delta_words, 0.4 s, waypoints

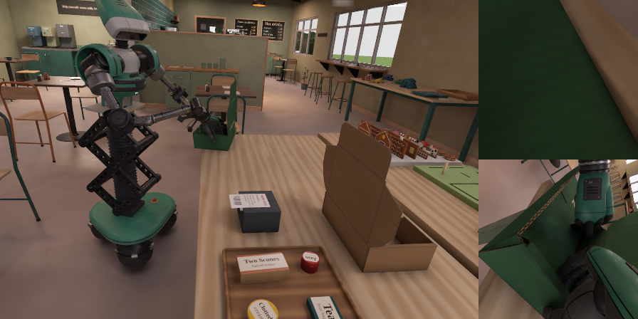R -98 467 1336, 43 90 -8, 10 5 99, 29, tips 15 24 124, 21 68 125, 4 67 125, -13 66 121, -28 68 109. L -52 477 1539, 84 41 35, -37 -2 93, 0, tips 12 -35 124, 17 -48 124, 4 -48 124, -10 -43 56, -22 -42 51. Base. Camera 1315, 2 39 92, 100 -5 0

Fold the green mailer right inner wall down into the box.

R right 3 down 13 tipaway 0 close 18t501520495i500495499m500498499r500500500l500500500 L down 7 tipright 2t506474489i503513495m501507496r500500500l500500500 B500500500
